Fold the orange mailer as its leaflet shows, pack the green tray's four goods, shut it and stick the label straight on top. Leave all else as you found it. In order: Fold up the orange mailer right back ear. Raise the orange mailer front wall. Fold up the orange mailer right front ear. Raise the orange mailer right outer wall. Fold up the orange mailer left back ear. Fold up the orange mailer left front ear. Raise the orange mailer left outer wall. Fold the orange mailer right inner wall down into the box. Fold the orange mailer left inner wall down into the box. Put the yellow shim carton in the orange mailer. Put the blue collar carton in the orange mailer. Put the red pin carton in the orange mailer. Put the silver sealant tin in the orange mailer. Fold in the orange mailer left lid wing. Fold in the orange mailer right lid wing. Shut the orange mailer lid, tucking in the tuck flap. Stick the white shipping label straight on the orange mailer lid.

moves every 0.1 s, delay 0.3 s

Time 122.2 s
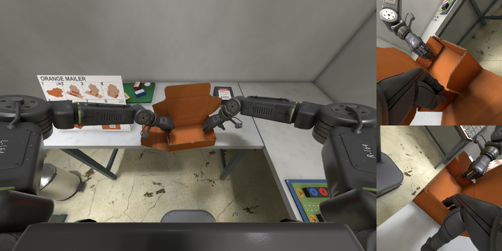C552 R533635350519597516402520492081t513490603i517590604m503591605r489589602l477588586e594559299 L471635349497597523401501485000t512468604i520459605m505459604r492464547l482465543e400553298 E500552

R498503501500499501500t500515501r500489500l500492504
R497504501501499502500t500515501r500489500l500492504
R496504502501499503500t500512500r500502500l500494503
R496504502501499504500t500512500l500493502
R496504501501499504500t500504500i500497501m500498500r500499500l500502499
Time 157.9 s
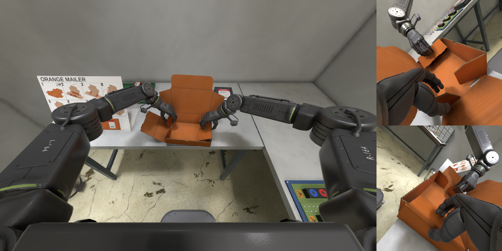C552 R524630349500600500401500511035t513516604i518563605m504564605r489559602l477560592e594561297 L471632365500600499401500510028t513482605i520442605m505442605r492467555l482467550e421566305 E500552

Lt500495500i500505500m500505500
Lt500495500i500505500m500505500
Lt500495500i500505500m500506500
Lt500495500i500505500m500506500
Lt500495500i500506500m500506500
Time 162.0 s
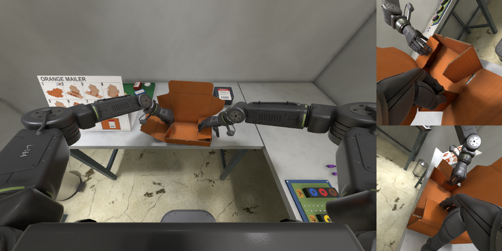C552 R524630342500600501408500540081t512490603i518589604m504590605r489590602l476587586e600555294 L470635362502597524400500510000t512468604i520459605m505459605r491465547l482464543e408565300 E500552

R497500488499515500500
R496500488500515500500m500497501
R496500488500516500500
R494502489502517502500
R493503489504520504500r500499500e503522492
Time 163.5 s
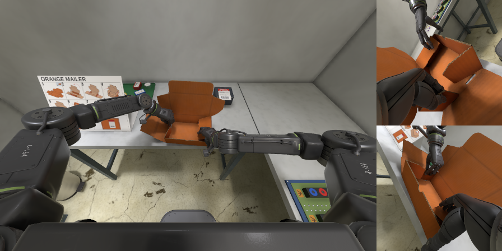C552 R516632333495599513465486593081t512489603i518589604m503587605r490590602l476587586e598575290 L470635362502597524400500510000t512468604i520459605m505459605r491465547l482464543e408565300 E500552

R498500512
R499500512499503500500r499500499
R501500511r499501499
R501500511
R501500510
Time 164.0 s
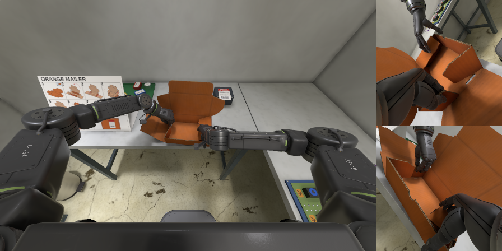C552 R515632337497599512478488597081t512490603i518589604m503589605r490589603l476587586e594576293 L471635362502597524400500510000t512468604i520459605m505459605r491465547l482464543e408565300 E500552

R500500510
Rr500501500
R500500504
hold
Rt500502501
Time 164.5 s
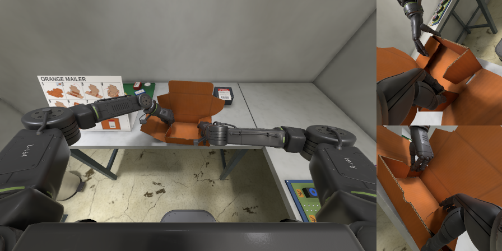C552 R515632341497599511479489597081t512489603i518589604m503589605r489589602l476587586e593575294 L471635362502597524400500510000t512468604i520459605m505459605r491465547l482464543e408565300 E500552

hold
hold
hold
Rt501502501
R500502501498499498500
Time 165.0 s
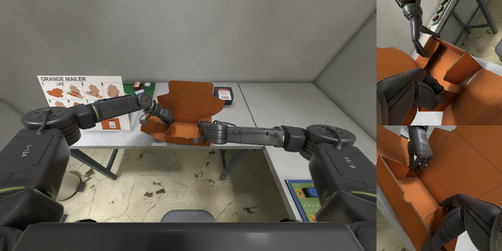C552 R515632342497599511479488597081t512489603i518589604m503589605r489590602l476587586e593575294 L471635362502597524400500510000t512468604i520459605m505459605r491465547l482464543e408565300 E500552

R500504502495498496500
R500507502494498494500
R499510500496499492500
R498512498498499490500r500499500
R499513497499499488500t499501500
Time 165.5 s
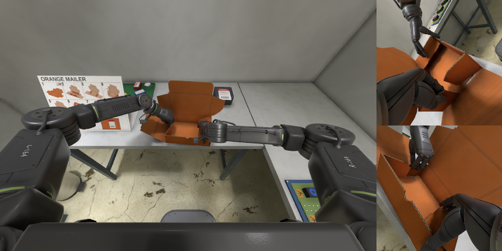C552 R515632342500600508477492597081t514490603i518589604m503589605r489590602l476587586e593575295 L470635362502597524400500510000t512468604i520459605m505459605r491465547l482464543e408565300 E500552

R500513497499499487500
R502512497500499487500r500499501
R503512496500498486500e485496510
R504511495499498486500t499500500e484489513
R506511495499497486500e483486514
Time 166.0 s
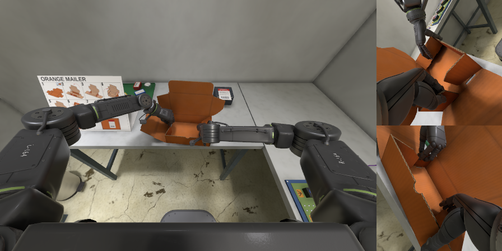C552 R516638341517598505475499597081t513490603i518589604m503589605r489591602l476587586e586576298 L471635362502597524400500510000t512468604i520459605m505459605r491465547l482464543e408565300 E500552

R507511495499497487500r500497501e485484513
R507508496500498490500e488487510
R505505498500499494500r500496501
R503503499
Rt501501500r500496501
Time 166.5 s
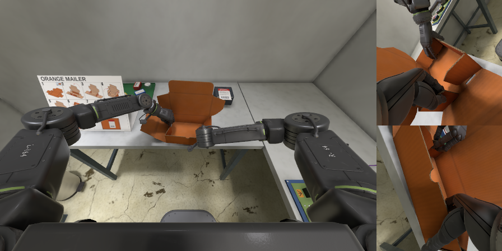C552 R519641339534594506471504596081t512490603i518589604m503589605r490592602l476587586e581572302 L471635362502597524400500510000t512468604i520459605m505459605r491465547l482464543e408565300 E500552

Rl500501499
hold
hold
Rr499497501l499502499
Rt500502500l499503498
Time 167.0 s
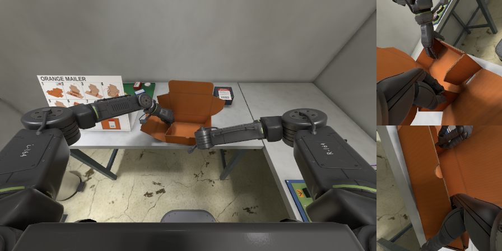C552 R520642339537593507471505596081t513491603i518589604m503589605r490590602l477586587e579569304 L471635362502597524400500510000t512468604i520459605m505459605r491465547l482464543e408565300 E500552

hold
Rt500502500l499501499
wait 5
Rt500501500l499503498
hold
Rr499497500
Rl499503498
Rl499504498
Rl499503498
Rl500501499
hold
Rr500498501
Rl499501499
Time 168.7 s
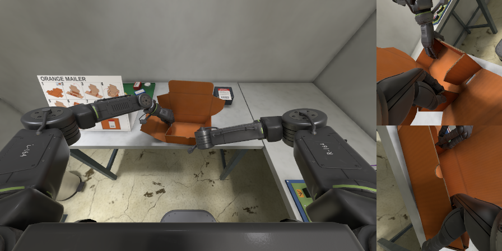C552 R520642339537593507471505596081t513494603i518589604m503589605r489589602l476588585e579569304 L471635362502597524400500510000t512468604i520459605m505459605r491465547l482464543e408565300 E500552

Rl499502499
hold
Rr499499501l499503498
Rl499501499
hold
R500500497499498503500
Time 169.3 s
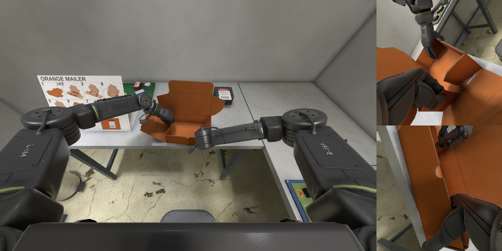C552 R520642339537593507471505596081t513494603i518589604m503589605r490590602l477588586e579569304 L471635362502597524400500510000t512468604i520459605m505459605r491465547l482464543e408565300 E500552

R500498491498494508500
R502497487496489511500
R506496488495484510500t500498501
R508495492494481507500t500496500l499503498
R510496495493480505500t500496500r500499500
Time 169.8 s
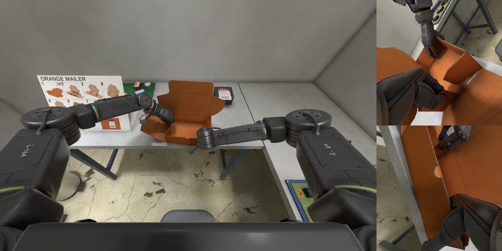C552 R520642337532594507467504594081t513494603i518589604m503589605r489590603l477586587e581569303 L471635362502597524400500510000t512468604i520459605m505459605r491465547l482464543e408565300 E500552

R510496497492479503500l499503498
R511496499492479502500r501499500l499504498e516478494
R511495501492479502500
R511495503492479502500
R511495506493479501500r500499500l500499500
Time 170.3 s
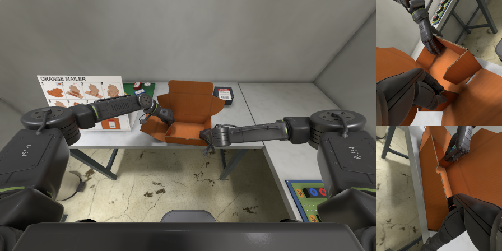C552 R523640334522597505442509581081t513490603i518589604m503589605r489590602l477587586e593565298 L471635362502597524400500510000t512468604i520459605m505459605r491465547l482464543e408565300 E500552

R511495509494478500500
R511495512495478499500
R511495515496478499500e496484504
R511495518498478499500r499499500l499502499e497489503
R510495520500478498500e496495503
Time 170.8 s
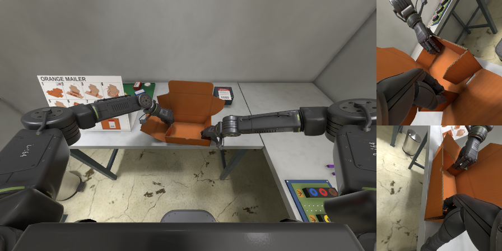C552 R528638337520598502417516554081t513489603i518589604m503589605r490590602l477586587e596553297 L471635362502597524400500510000t512468604i520459605m505459605r491465547l482464543e408565300 E500552

R509495522501478497500l499503498
R508495523502478496500l499501499
R506497519501482497500
R503498512501488498500l500501499
Rm500499500r500501500
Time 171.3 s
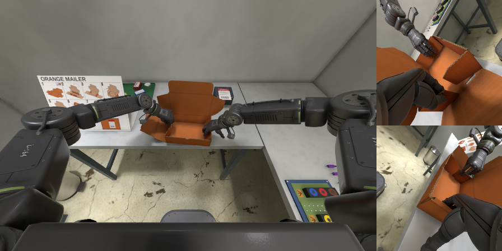C552 R532636344522597507406519528081t513490603i518589604m503590605r490590602l477587586e595550298 L471635362502597524400500510000t512468604i520459605m505459605r491465547l482464543e408565300 E500552

Rr500501500
Ri499499500
hold
hold
Rm500498500
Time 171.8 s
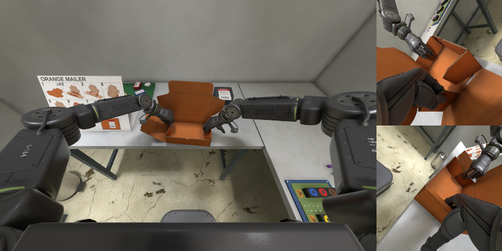C552 R533636348523597511403521515081t513490603i518590604m504590605r489590602l477585587e593552299 L471635362502597524400500510000t512468604i520459605m505459605r491465547l482464543e408565300 E500552

R500500499
hold
hold
Ri500498501
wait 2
R499501500500500501500t499505501i500496501r500494500l499494503
R498502501501500502500t499511501i500497501m500499500r500488500l499490505
R497503501501499503500t500512501r500488500l500489504
